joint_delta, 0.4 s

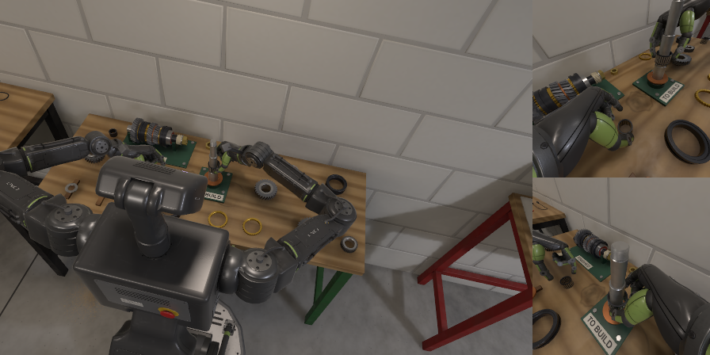R joints 74 39 -79 106 73 -47 52, 477 5 893, -22 47 -85, 90 44 1, 23, tips 15 19 124, 15 71 125, 6 45 65, -10 42 58, -22 42 52. L joints 73 74 -89 114 100 -33 17, 425 204 840, -19 -48 -86, -93 37 -1, 31, tips 15 -15 124, 15 -79 126, 6 -44 74, -10 -40 66, -22 -39 60. Torso joints 341. Base. Camera -280 -214 1895, 60 3 -80, 20 -97 12

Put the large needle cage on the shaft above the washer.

R487495495495485509501485t501508499i501493499m500500500r500500500l501499501 L500500500500500500500499t500500500i500500499m500500500r500500500l500500500 B500500500
